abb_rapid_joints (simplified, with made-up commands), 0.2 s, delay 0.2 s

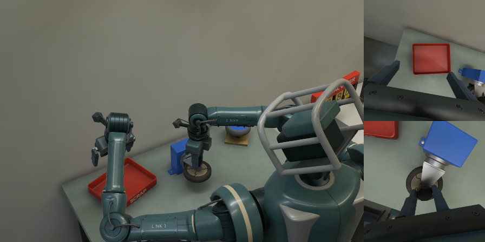R joints 89 -14 -88 54 -92 91 -158, 479 136 118, 0 0 -100, 71 -70 0, 34. L joints 57 61 -26 98 -116 106 30, 505 427 232, 39 8 -92, 20 -98 1, 110. Torso joints 397. Base. Camera -751 670 1428, 71 -28 -64, -37 -93 -1
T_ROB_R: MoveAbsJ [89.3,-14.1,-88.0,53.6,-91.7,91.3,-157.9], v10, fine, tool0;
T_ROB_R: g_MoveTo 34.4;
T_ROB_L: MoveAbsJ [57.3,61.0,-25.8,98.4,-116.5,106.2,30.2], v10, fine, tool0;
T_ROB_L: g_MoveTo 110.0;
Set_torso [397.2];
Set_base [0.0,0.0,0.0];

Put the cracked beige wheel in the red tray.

T_ROB_R: MoveAbsJ [89.6,-14.1,-87.8,53.5,-91.6,91.5,-159.6], v10, fine, tool0;
T_ROB_R: g_MoveTo 23.4;
T_ROB_L: MoveAbsJ [57.3,61.0,-25.9,98.7,-116.4,106.2,30.5], v10, fine, tool0;
Set_base [-0.2,-0.1,0.0];
